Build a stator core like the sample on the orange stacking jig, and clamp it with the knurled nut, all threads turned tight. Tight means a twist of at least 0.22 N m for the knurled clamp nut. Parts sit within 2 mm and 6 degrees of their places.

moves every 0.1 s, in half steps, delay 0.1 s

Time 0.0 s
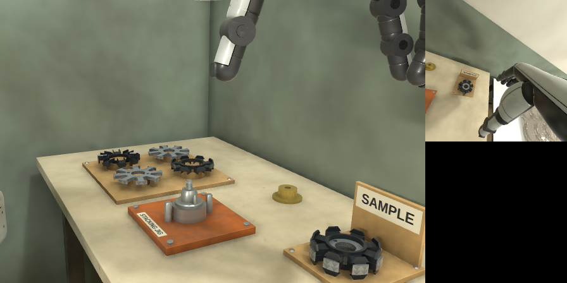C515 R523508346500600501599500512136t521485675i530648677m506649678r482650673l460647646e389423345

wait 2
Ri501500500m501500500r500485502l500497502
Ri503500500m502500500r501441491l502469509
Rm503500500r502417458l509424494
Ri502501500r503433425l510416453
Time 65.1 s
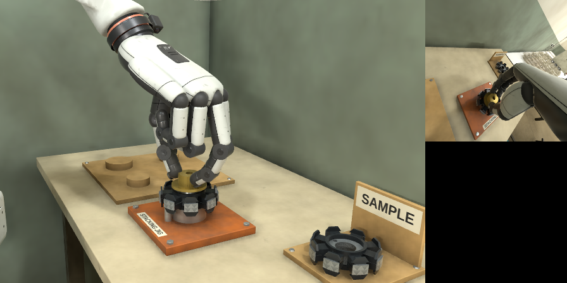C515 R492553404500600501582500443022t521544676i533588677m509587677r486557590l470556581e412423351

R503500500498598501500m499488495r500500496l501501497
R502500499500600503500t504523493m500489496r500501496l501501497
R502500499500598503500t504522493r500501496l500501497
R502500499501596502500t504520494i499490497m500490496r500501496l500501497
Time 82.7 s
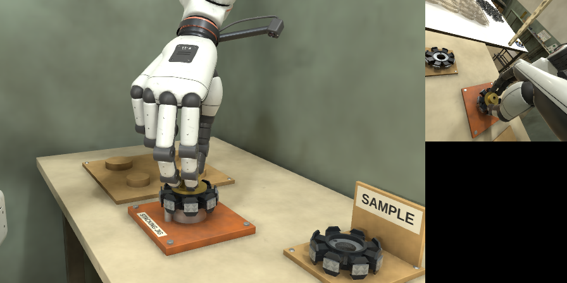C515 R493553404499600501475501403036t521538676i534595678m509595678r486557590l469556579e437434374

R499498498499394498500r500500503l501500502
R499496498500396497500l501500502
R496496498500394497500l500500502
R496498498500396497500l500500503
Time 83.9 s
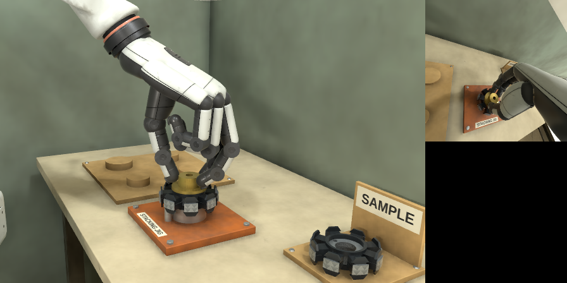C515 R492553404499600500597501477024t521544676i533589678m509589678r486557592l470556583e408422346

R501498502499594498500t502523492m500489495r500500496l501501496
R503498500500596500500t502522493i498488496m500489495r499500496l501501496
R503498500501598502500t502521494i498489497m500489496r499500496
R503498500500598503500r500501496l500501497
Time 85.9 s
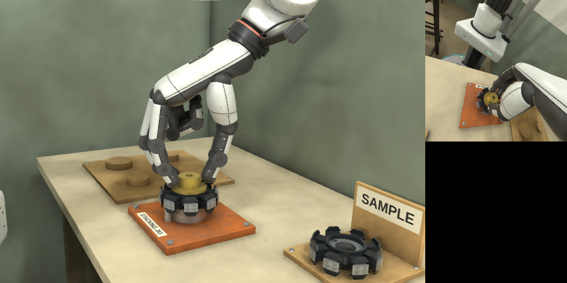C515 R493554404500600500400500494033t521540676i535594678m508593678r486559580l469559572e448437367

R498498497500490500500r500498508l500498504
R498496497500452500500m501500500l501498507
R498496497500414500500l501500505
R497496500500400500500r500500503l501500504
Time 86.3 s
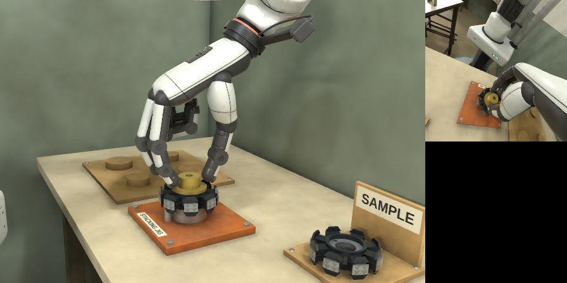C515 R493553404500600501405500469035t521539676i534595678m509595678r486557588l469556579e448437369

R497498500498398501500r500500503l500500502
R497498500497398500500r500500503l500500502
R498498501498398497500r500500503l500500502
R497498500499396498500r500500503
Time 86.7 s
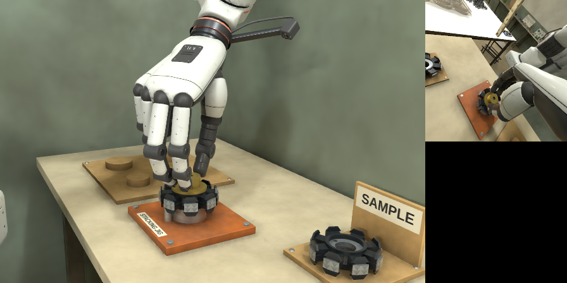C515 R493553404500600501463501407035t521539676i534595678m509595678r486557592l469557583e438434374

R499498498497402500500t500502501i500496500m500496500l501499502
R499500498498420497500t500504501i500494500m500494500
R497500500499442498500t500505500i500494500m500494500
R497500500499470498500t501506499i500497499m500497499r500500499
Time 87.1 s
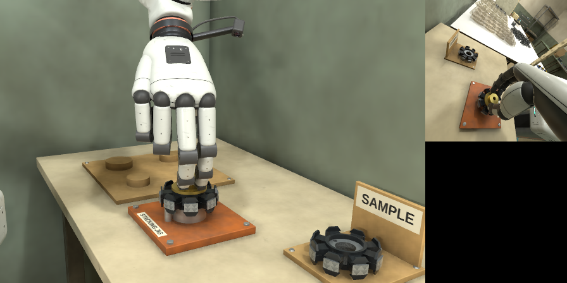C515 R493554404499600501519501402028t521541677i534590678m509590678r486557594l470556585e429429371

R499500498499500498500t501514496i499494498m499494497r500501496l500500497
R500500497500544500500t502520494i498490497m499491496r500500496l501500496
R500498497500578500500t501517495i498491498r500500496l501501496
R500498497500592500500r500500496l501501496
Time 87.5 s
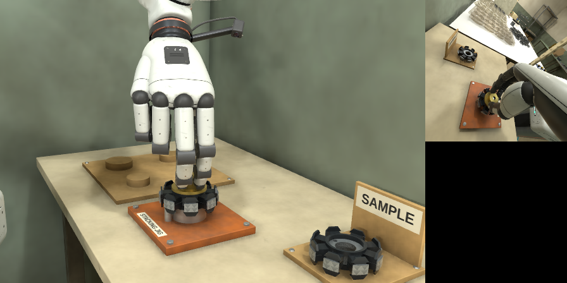C515 R493554404500600500497500400023t521545676i533588678m508589677r486557590l470556581e432431373

R500498497500594500500r500500496
R500498497501594502500t501514496i499493498m500493498r499501496l500501497
R500498497501594502500t501512497i499494498m500494498r499501496l500501497
R499498496503596500500t501511497r500501496l500501497
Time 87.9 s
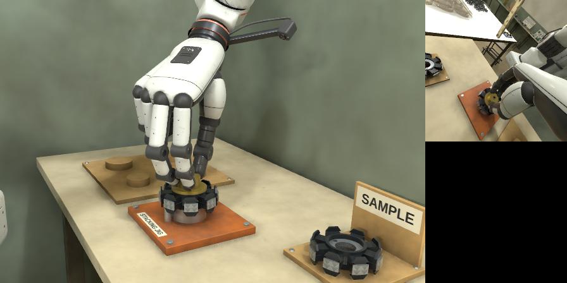C515 R493554404500600499432499427023t521544676i533588678m509589678r486558584l470558577e444437375

R498498497503594500500t501507498i500496499m500496499r500500498
R498498497503594500500t501502500i500499500m500499500r500500501l500500501
R499498498503586500500t501500500i500501500m500501500r500500502
R499498498503550500500t501499500i499502500m500501500r500500502l500499502
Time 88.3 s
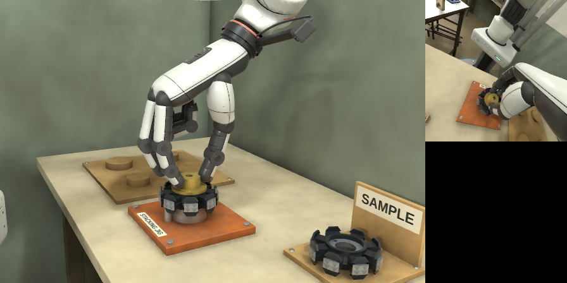C515 R493554404500600499402500480025t519543677i534589678m509590678r486557584l469558576e448437370

R498498497503506500500t501499500i499502500m500502500
R499496498503454500500t501498500i500502500m500502500
R499496498503414500500t501496500i500505500m500504500r500500502l501500502
R498496501500396500500i500504500r500500504l501499503
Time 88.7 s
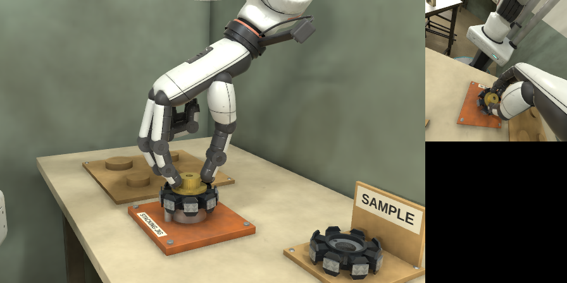C515 R493553404499600501408500460031t521540677i533593678m509593678r486557586l469557578e447437371

R497498500499396498500r500500506l501498504
R497498500499396498500r499501505l501498504
R499498498499396498500r500500503l500500503
R499498498497394500500r500500502l500500502
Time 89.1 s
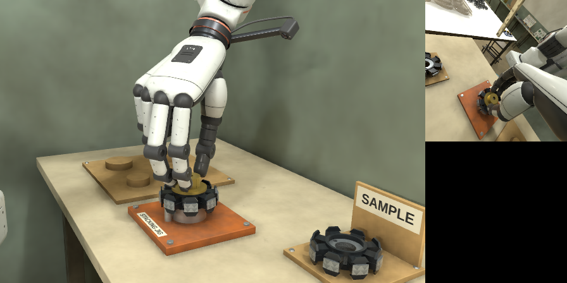C515 R493553404499600502465501406036t521538677i533595678m509595678r486558592l470555583e437434374

R497498500498396497500l500500502
R497498500498396497500r500500501
R496496498499394498500
R499496498499396498500
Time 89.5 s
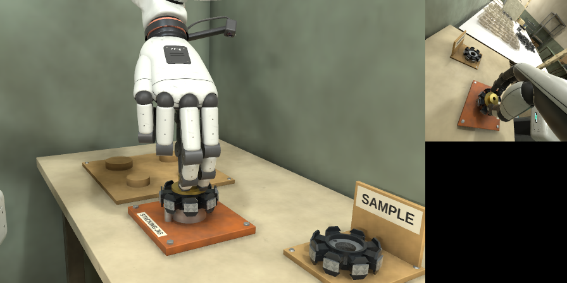C515 R493554404499600500533501406036t521538677i533595678m509595678r486557593l470555585e427429369

R499498498500398497500
R496498498502398499500
R495498496502402499500t500504500i500496500m500496500
R496500498502420499500t500505500i500494500m500494500
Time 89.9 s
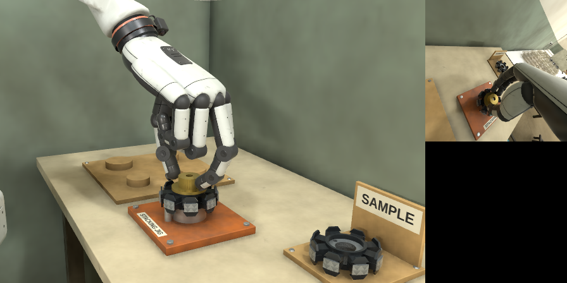C515 R493553404499600500594501465034t521539677i533594678m509594678r486557593l470555585e410422349

R496502498502442499500t500505500i500494500m500494500
R499500498502470496500t500505500i500494500m500495500
R499498498503498498500t501507498i500496499m500496498l500500499
R499498498502534499500t502520493i499490496m500491495r500500496l501501497
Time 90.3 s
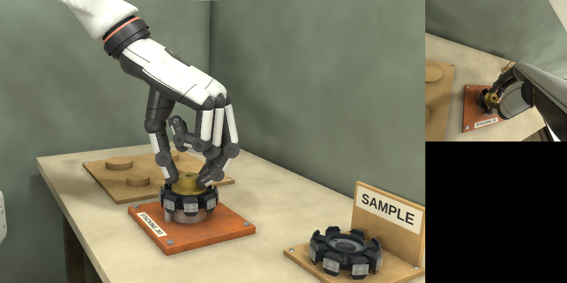C515 R493554404500600500600500492025t521543677i534589679m509588679r486557593l470555585e406422344

R500498500500562500500t503532488i498485494m499485492l501501496
R500498500500572500500t504529490i497486495m499486494r500500496l501501496
R502496499500570500500t506532488i497485494m499484493r500500496l501501496
R502496499498558501500t508533488i496484495r500500496
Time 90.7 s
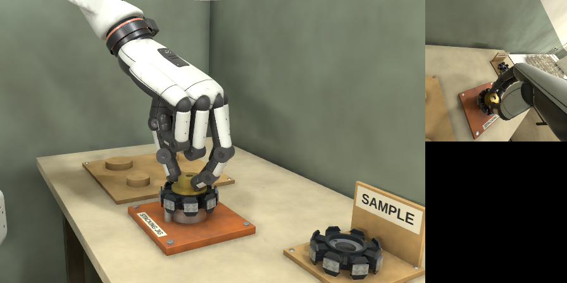C515 R492554404500600501587500450022t518545676i534587678m508588677r486557589l470556580e412422351

R500496497498540501500i497485495r499501496l500501497
R500496497498522501500t511532488r499501496l500501497
Rt512531489i497486495m500485494r500501496l500501497
Rt512529490i497487495m500486494r500501496l500501497
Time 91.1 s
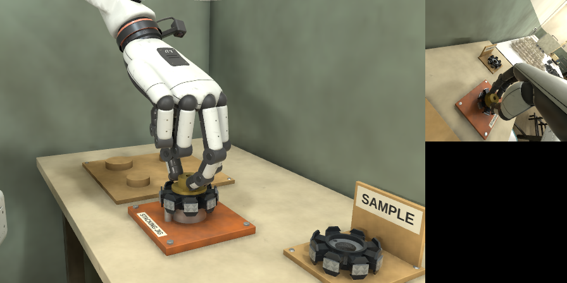C515 R493554404500600500571500430021t516545675i535587677m508588677r486558583l469558575e417424359

Rt512527491i497488496l500501497
R500498497501504502500t512526492i497489496m499487495r499502498l500501498
R500502497503518500500t512525492m499488495
R500508497502534499500t513525492r499502499
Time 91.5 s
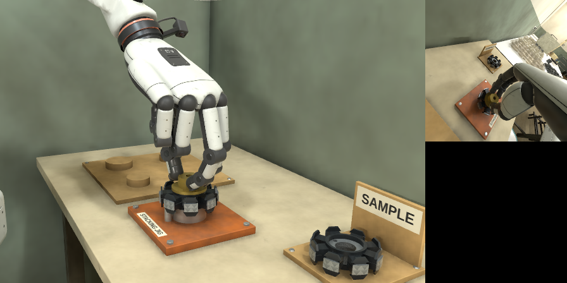C515 R493554404500600501567501426021t516545676i534587677m508588677r486560580l469559572e418424360

R500514497500540500500
R498518497498540501500
R498518497500540503500t511530489i497488496m500485494
R498520497500540503500t506532488i497487496m500484494
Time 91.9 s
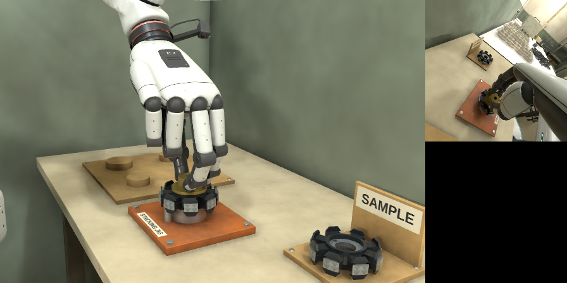C515 R493555404501600500544500410021t519545676i534585676m508588677r485561579l469559572e424427367

R498520497500542503500t506533488
R496520495500542503500
R495520496502542503500t509533488
R494520495502542503500
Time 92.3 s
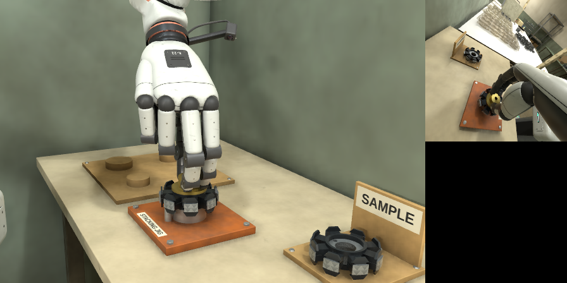C515 R494555404501600499519499402020t513545675i534583676m509590677r485561579l469559572e428429371

R492520496501540502500
R490520497501538502500t513531489
R490520497504524502500
R488520497504512502500t514529490i498492497m498482494
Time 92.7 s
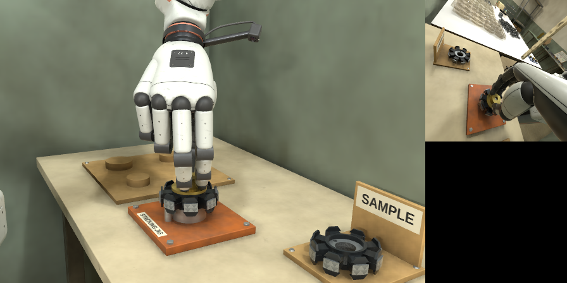C515 R494555404500600499493499400019t509546675i533581676m510591676r485561579l469559572e434433375

hold
R489518498
R489516498t510521494i498495498m499488497
R489508498t503506499i499499500m500496500
R489500498t500499500i500501500m500501500
R489500498t500499500i500501500m500501500
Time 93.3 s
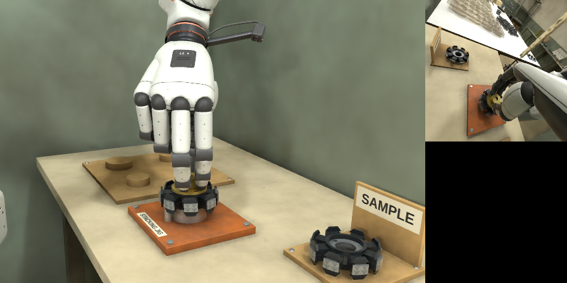C515 R494555404500600499491499400021t509545675i534582676m510592677r485561579l469559572e434433374

R489500498t501500500i500499500m500499500
R490494497t501500500i499500500m500499500
R490486497t500496500i499503500m500503500
R492466499t506487501i499514500m500512500r500500504l501498505
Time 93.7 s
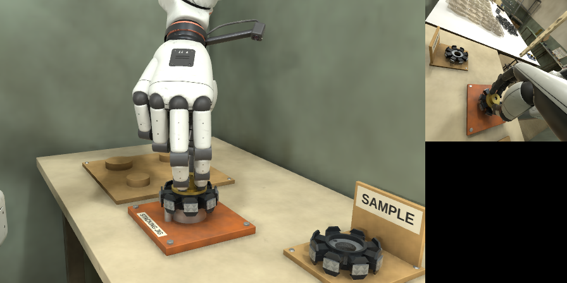C515 R494554404500600500490500400025t509543675i535585677m510593677r485561579l469559572e433432373

R494442499t509483502i500520500m499517501r500498506l500498504
R494420495t509482502i500524501m499518501r500497510l501497508
R491410492t505485501i500519501m499516501l500500505
R487418490t503490500m500509500r500501505l500501504
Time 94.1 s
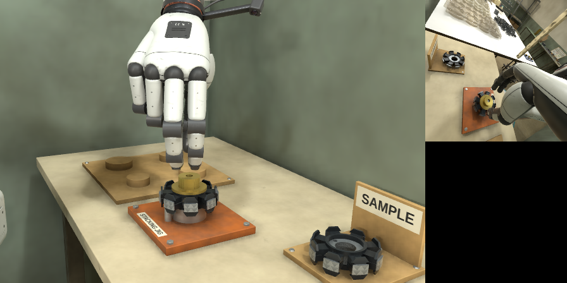C515 R492540404500600501490501400067t519523677i534610678m509613678r485558588l469556580e427428367

R484434489m500502500r500500503l501500502
R486456491m500498500l501500502
R488474491m500498500r500499502l501499502
R494488495
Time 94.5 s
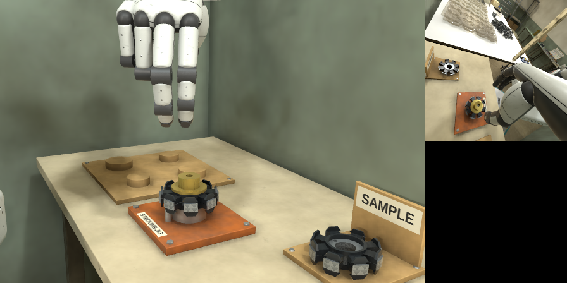C515 R489527402500600501490501400080t521516677i534617678m509617678r486558592l469557583e423426362

R498494497
Rl501499501
hold
hold
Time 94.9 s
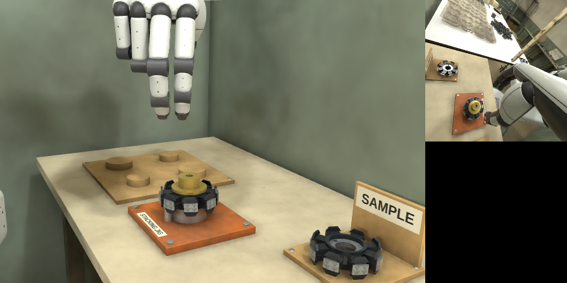C515 R489526402500600500490500400080t521516677i534617678m509617678r486557594l470556584e423426362

hold
hold
hold
hold
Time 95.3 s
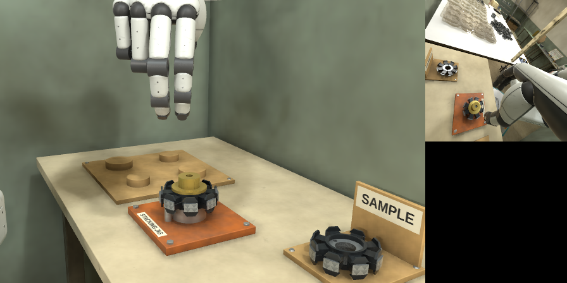C515 R489526402500600500490500400080t521516677i534617678m509617678r486557594l470555585e423426362

hold
hold
hold
hold
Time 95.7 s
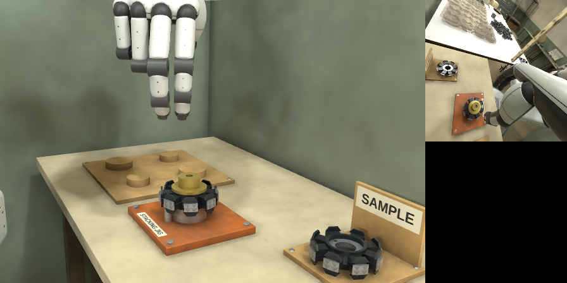C515 R489526402500600500490500400080t521516677i534617678m509617678r486557594l470555585e423426362

done
